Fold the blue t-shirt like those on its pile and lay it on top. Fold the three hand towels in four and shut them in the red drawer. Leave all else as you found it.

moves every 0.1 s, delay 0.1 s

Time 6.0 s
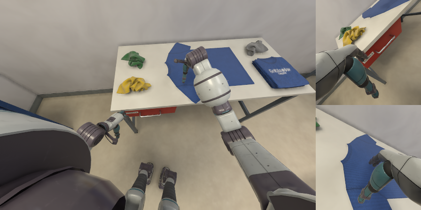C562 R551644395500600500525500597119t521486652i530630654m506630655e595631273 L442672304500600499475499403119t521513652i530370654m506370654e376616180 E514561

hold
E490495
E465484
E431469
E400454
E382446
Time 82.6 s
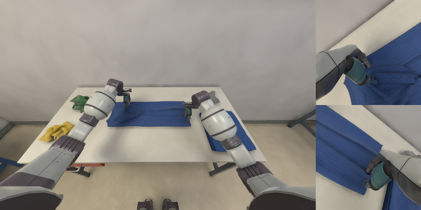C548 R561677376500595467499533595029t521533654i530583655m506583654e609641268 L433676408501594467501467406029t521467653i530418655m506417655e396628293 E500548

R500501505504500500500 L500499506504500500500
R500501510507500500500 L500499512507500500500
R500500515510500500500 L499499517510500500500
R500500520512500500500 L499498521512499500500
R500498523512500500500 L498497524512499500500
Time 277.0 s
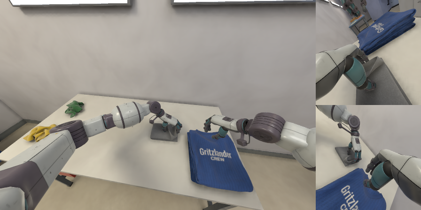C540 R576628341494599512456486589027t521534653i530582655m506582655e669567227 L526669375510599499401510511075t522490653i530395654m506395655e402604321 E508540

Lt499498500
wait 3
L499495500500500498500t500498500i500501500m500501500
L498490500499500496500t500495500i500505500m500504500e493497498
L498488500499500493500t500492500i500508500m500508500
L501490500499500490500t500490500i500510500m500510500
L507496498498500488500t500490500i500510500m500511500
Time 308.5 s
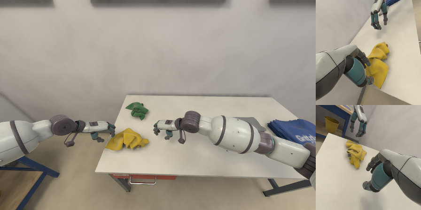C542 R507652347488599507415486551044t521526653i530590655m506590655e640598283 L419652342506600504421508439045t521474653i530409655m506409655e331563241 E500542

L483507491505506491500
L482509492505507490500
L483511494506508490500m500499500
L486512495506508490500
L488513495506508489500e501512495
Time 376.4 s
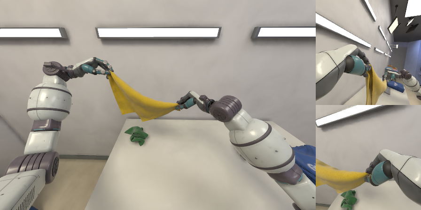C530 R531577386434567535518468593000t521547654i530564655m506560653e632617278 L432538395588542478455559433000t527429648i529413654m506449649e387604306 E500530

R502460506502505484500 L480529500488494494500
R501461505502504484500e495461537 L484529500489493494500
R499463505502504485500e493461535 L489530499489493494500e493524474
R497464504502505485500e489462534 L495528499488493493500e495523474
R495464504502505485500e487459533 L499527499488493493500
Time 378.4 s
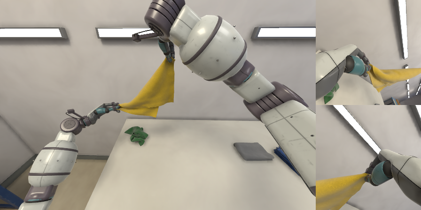C530 R515514395527581552502446584000t521548654i530564655m506560653e597545331 L437590394600494507507500400000t527429648i529413654m506449649e389644261 E500530

L499500500500499500500
hold
hold
hold
hold
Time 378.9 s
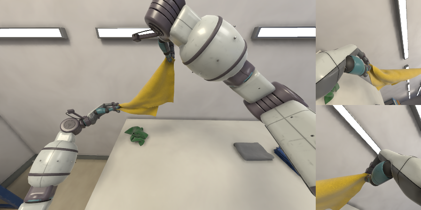C530 R515514395526581552502445584000t521548654i530564655m506560653e597545331 L437590394600495508508500400000t527429648i529413654m506449649e389644260 E500530

R500500500500500499500
hold
hold
hold
hold
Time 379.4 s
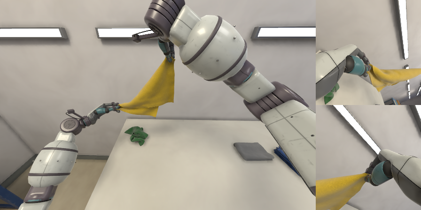C530 R515514395527581552501445584000t521548654i530564655m506560653e597545331 L437590394600495508508500400000t527429648i529413654m506449649e388644260 E500530

hold
hold
hold
hold
hold
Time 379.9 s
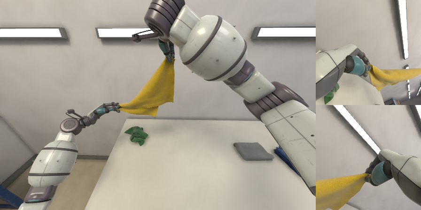C530 R515514395527581552501445584000t521548654i530564655m506560653e597545331 L437590394600495508508500400000t527429648i529413654m506449649e388644260 E500530

hold
hold
hold
hold
hold
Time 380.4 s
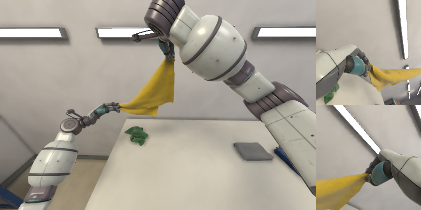C530 R515514395527581552501445584000t521548654i530564655m506560653e597545331 L437590394600495508508500400000t527429648i529413654m506449649e388644260 E500530

hold
hold
hold
hold
hold
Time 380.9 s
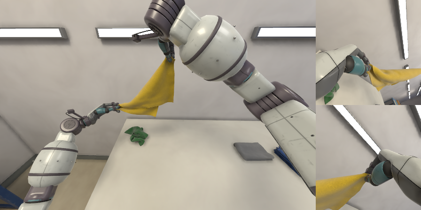C530 R515514395527581552501445584000t521548654i530564655m506560653e597545331 L437590394600495508508500400000t527429648i529413654m506449649e388644260 E500530

hold
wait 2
L501501500
L505504500
L510508500
L516513500
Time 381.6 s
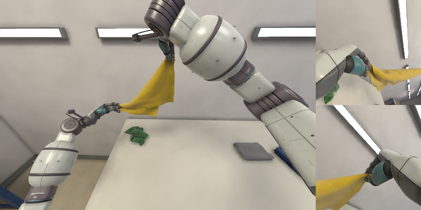C530 R515514395527581552501445584000t521548654i530564655m506561653e597545331 L438591394600495507508500400000t527429648i529413654m506449649e389645260 E500530

L521517500
L523519499
L524519499
L523519500
L523519500
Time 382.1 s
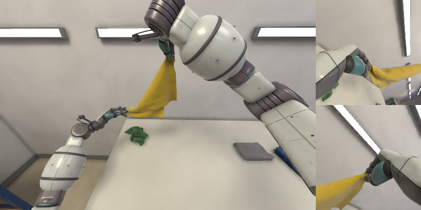C530 R515514395527581552501445584000t521548654i530564655m506561653e597545331 L449600394600495507508500400000t527429648i529413654m506449649e395649258 E500530

L523519500
L522519500
L523519499
L523519499
L518515500
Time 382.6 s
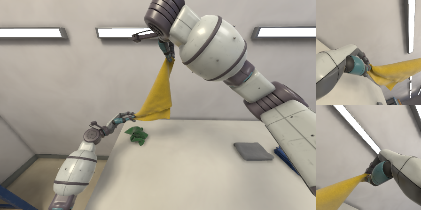C530 R515514395527581552501445584000t521548654i530564655m506561653e597545331 L461610394600495507507500400000t527429648i529413654m506449649e403654256 E500530

L512511500
L506506500
hold
hold
hold
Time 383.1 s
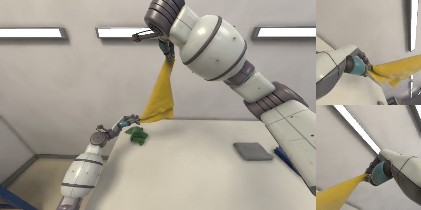C530 R515514395527581552501445584000t521548654i530564655m506561653e597545331 L467615394600495507507500400000t527429648i529413654m506449649e407656255 E500530

Lt499484491i501517496m501500500
Lt497503499i501511498m500489503
Lt496523504i500503500m498472505
Lt494539505i499499501m499466505
Lt494539505i499497501m500470504
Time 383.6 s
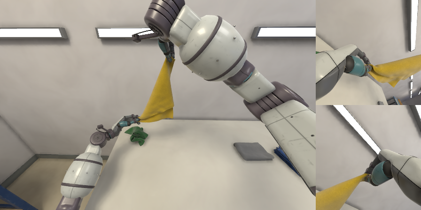C530 R515514395527581552501445584000t521548654i530564655m506561653e597545331 L467615394600495507507500400000t528434648i530414654m506440650e407655255 E500530

Lt496530502i500496501m501483501
Lt498511500m500495500
Lt499502500
Lt500498500m500502500
hold
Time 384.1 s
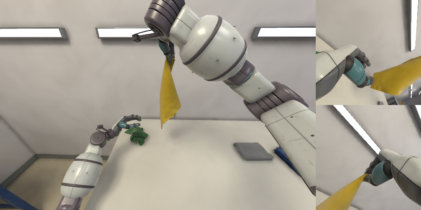C530 R515514395527581552501445584000t521548654i530564655m506561653e597545331 L467615394600495508508500400043t521474653i530411655m506410655e407655255 E500530

hold
hold
hold
hold
hold
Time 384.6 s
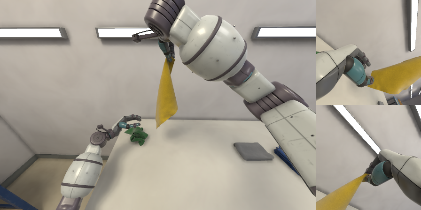C530 R515514395527581552501445584000t521548654i530564655m506561653e597545331 L467615394600495507508500400041t521473653i530411655m506411655e407655255 E500530

L497500501
L493500502
L489500503
L486500503
L485500504
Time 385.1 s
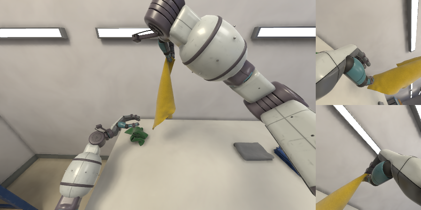C530 R515514395527581552501445584000t521548654i530564655m506561653e597545331 L464615395600495508508500400041t521473653i530411655m506411655e406655256 E500530

L485500504
L488500503
L491500502
hold
hold
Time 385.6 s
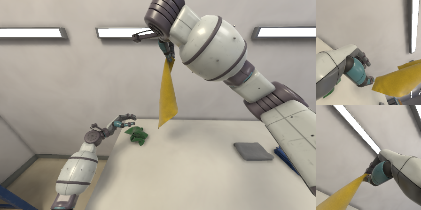C530 R515514395527581552501445584000t521548654i530564655m506561653e597545331 L457615397600495507507500400041t521473653i530411655m506411655e404654257 E500530

hold
hold
hold
hold
hold
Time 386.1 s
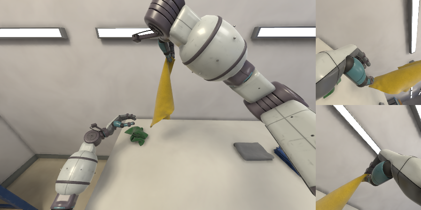C530 R515514395527581552501445584000t521548654i530565655m506561653e597545331 L457615397600495507507500400041t521473653i530411655m506411655e404654257 E500530

hold
hold
hold
hold
hold
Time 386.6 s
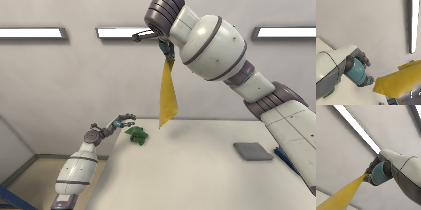C530 R515514395527581552501445584000t521548654i530565655m506561653e597545331 L457615397600495507508500400041t521473653i530411655m506411655e404654257 E500530

hold
hold
hold
hold
hold
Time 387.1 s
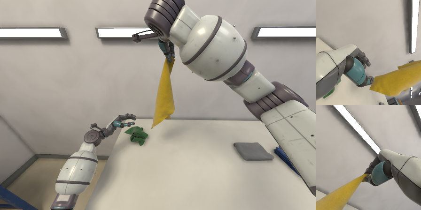C530 R515514395527581552501445584000t521548654i530565656m506561653e597545331 L457615397600495507508500400041t521473653i530411655m506411655e404654257 E500530

hold
hold
hold
hold
hold
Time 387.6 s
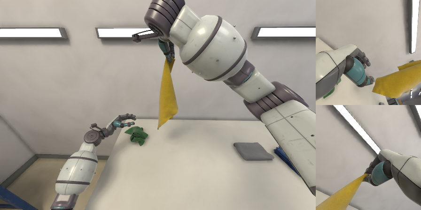C530 R515514395527581552501445584000t521548654i530565656m506561653e597545331 L457615397600495507508500400041t521473653i530411655m506411655e404654257 E500530

hold
hold
hold
hold
hold
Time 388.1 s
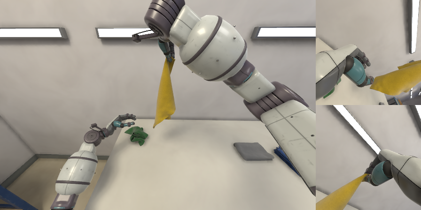C530 R515514395527581552501445584000t521548654i530565656m506561653e597545331 L457615397600495507508500400041t521473653i530411655m506411655e404654257 E500530

hold
hold
hold
hold
hold
